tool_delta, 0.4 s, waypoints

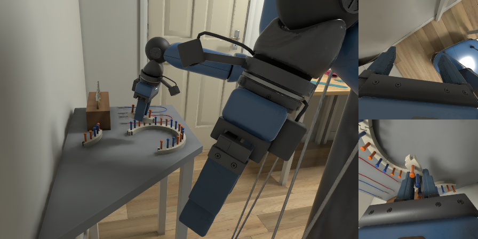R -108 311 782, -24 97 11, -25 5 -97, 22. L 49 184 231, -33 94 -7, 42 21 88, 94. Base. Camera 397, 2 38 93, 100 -6 0

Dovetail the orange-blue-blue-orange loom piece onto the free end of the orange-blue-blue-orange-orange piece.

R544582513497515512478 L500500500 B500500500
